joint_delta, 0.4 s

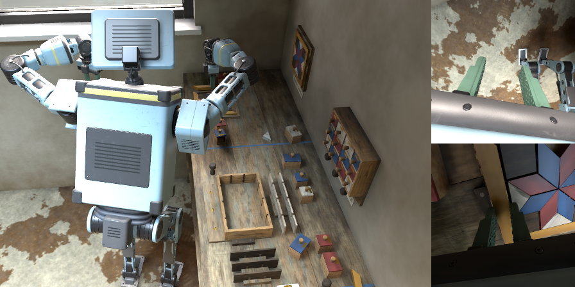R joints 138 33 -111 79 -71 87 116, 582 -231 60, -10 -2 -99, -96 -27 10, 20. L joints -35 112 80 122 105 -96 40, 416 318 114, -1 0 -100, -25 -97 1, 49. Torso joints 353. Base. Camera -1088 -492 1211, 73 10 -68, 16 -99 2

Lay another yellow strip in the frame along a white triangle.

R494501499502496493500491 B500500500
